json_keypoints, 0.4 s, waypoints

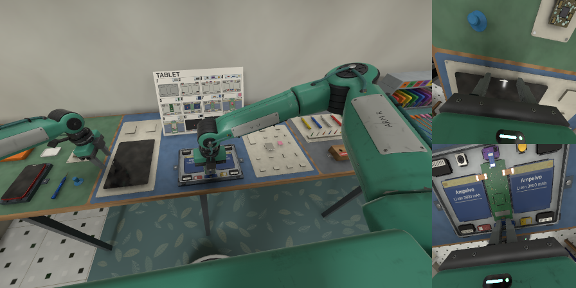R 485 -39 27, 1 0 -100, 0 -100 0, 10. L 599 392 32, 0 -8 -100, 100 -1 0, 60. Base. Camera 131 -10 573, 67 -10 -74, -14 -99 0
{"right": {"points": [484.4, -38.8, 147.2, 485.0, -23.8, 27.2, 485.1, -53.5, 27.2]}, "left": {"points": [599.0, 401.6, 151.3, 638.9, 391.3, 31.8, 559.3, 391.8, 31.7]}, "base": [0.0, 0.0, 0.000]}

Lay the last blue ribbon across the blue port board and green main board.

{"right": {"points": [485.1, -38.3, 141.0, 485.8, -23.7, 21.0, 485.6, -52.7, 21.0]}, "left": {"points": [599.1, 401.6, 151.3, 639.0, 391.3, 31.7, 559.4, 391.9, 31.6]}, "base": [0.0, 0.2, 0.000]}
